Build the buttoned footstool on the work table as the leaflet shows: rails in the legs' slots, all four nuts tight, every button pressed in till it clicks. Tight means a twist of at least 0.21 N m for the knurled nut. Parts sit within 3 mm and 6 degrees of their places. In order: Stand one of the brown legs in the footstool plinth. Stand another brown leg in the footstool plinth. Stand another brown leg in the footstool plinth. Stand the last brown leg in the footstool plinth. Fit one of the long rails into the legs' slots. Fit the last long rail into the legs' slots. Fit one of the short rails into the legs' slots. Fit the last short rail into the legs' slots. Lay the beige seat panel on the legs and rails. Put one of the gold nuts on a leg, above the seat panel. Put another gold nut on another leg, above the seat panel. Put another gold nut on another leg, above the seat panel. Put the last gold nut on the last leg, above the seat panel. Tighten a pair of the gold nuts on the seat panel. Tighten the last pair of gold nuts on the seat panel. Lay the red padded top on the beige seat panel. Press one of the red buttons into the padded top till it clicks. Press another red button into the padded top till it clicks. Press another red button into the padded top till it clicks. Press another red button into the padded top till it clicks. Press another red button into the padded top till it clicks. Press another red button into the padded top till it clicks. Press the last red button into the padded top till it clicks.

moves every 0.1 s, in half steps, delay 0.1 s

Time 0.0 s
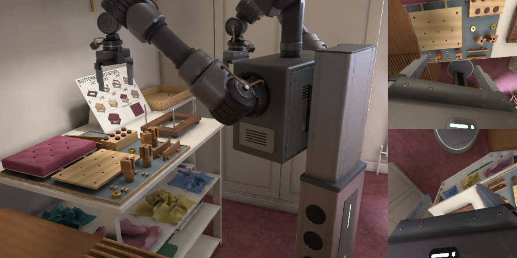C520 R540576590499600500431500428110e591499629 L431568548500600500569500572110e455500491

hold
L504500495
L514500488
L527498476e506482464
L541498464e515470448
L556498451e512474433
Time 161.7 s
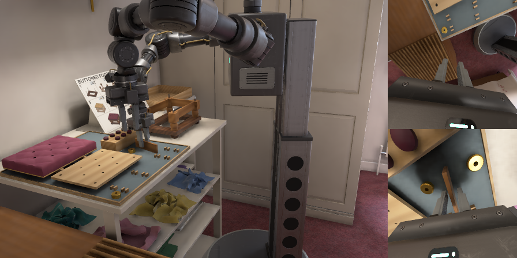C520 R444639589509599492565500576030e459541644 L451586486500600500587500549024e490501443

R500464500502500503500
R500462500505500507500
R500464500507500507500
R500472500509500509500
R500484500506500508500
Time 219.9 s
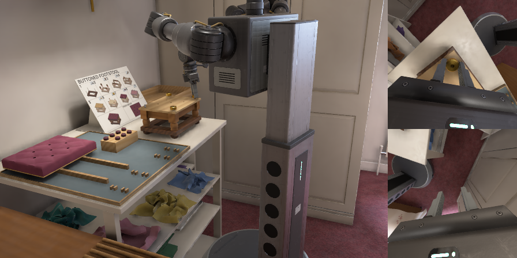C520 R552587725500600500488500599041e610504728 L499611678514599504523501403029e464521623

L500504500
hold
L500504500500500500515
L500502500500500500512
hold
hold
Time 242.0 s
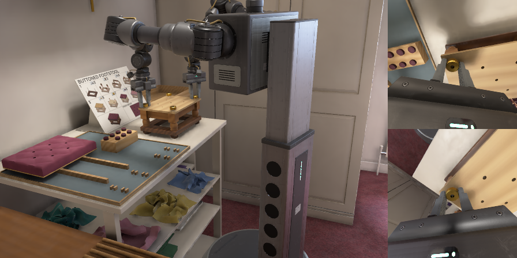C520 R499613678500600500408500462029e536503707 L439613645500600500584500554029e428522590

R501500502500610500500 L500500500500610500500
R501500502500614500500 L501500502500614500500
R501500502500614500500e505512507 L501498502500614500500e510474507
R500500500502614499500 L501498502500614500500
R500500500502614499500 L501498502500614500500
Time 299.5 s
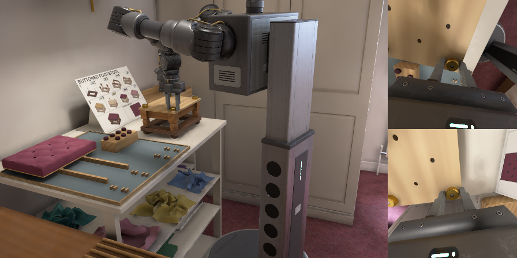C520 R465613696500600500402500517036e521515695 L474613628500600500598500478036e432515594

R500498500500434500500 L502500499500434500500
R502498499500476500500 L502500499500476500500
R502500499500496500500
R500500500500500500481 L500500500500500500481
hold
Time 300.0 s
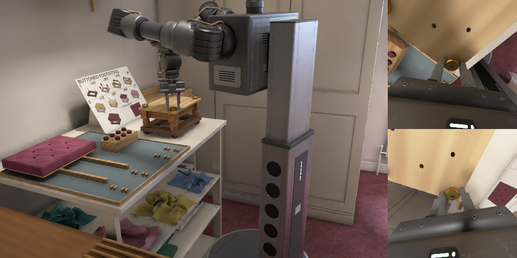C520 R465613696500600500401500488036e521513694 L474613628500600500600500508036e432516594

hold
hold
R502500499500508500500 L500500500500508500500
R500500500500546500500 L500500500500546500500
R500500500500588500500 L500500500500588500500e504488502
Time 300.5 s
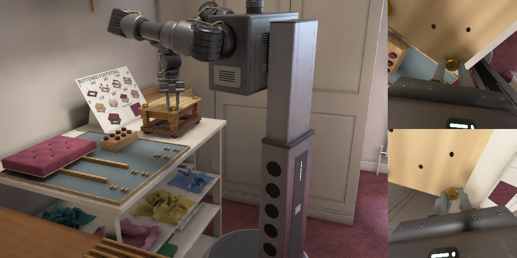C520 R464613696500600500400500494029e521513694 L474613628500600500600500502029e432516594

R500500500500608500500 L500500500500608500500
R500500500500612500500 L502500499500612500500
R500500500500612500500 L502498499500612500500
R500500500500614500500 L502498499500614500500e509486506
R500500500500612500500 L502498499500612500500
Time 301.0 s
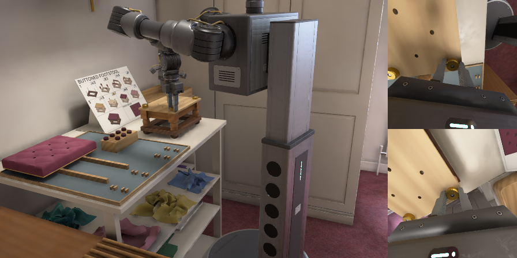C520 R465613696500600500440500580028e522519697 L474613628500600500557500418029e433514594

R500500500500612500500 L502498499500614500500
R500500500500612500500e502516506 L502498499500612500500
R500500500500614500500e500502500 L502498499500614500500
R498500501500614500500e500498500 L502498499500614500500
R498500501500612500500e500500500 L502498499500614500500
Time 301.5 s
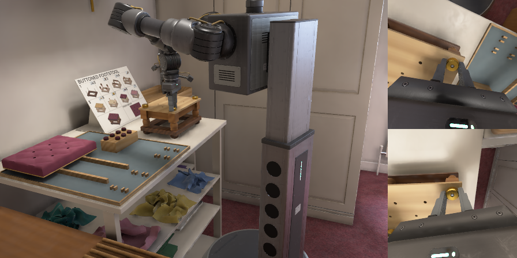C520 R465613695500600500547500588028e522524698 L474613628500600500449500414029e434511595

R498500501502612499500e499496498 L502498499500614500500
R498500501502612499500e499496498 L502498499500612500500
R500498503503612500500e500500500 L502498499500612500500
R501498502503614500500e500500500 L502498499500614500500
R501498502502614499500e499498498 L502498499500614500500
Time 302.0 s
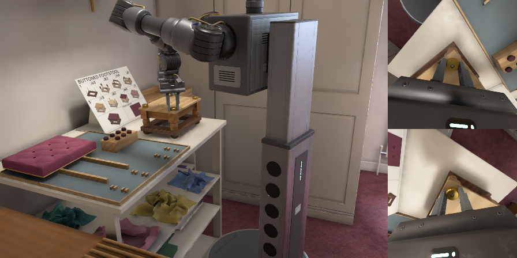C520 R465613695500600500599500516028e522524698 L474613628500600500401500489029e435509595

R501498502500614500500e500502500 L502498499500614500500
R501498502502612499500e499498498 L502498499500612500500
R501498502502612499500e498496497 L502498499500614500500
R501498502502612499500e498496497 L502498499500614500500
R500498500500614500500e500502500 L502498499500612500500
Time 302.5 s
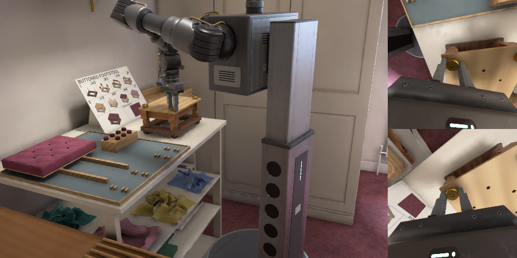C520 R465613696500600500556500417029e522524698 L474613628500600500448500586029e437506596

R497498500500616500500e500502500 L502498499500614500500e507488503
R500498500500616500500e501500502 L502498499500616500500
R500500500500614500500e500500500 L500498500500614500500
R500500500500608500515e500498500 L500498500500608500515
R500500500500568500512 L500500500500570500511
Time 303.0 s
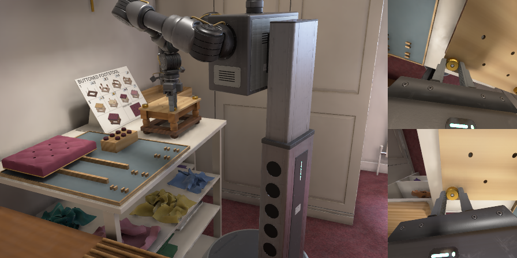C520 R465613696500600500458500409034e522524698 L474613628500600500546500589029e438503597

R500500500500526500500 L500500500500526500500
hold
hold
hold
R500494500 L500494500
R500486500 L500486500
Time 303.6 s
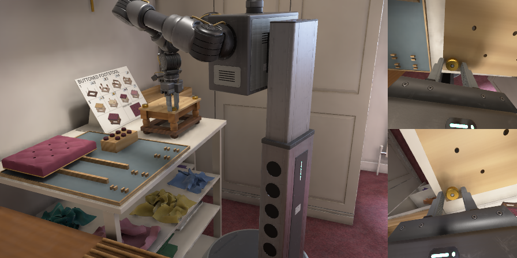C520 R465613696500600500448500414041e522524698 L474613628500600500556500583041e439503597

R500478500 L502478499
R502474499 L502474499
R502470499 L500472500
R500472500 L500472500
R500478500e503476498 L500478500
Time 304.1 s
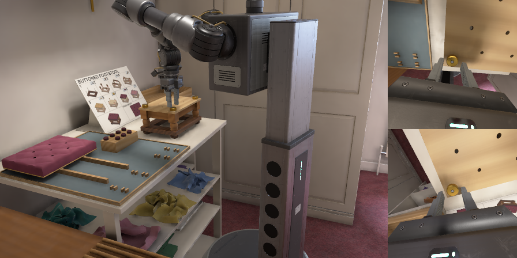C520 R465607696500600500448500414041e523521698 L474608628500600500555500583041e439499595

R500486500e503478498 L500486500
hold
hold
L500500500
hold
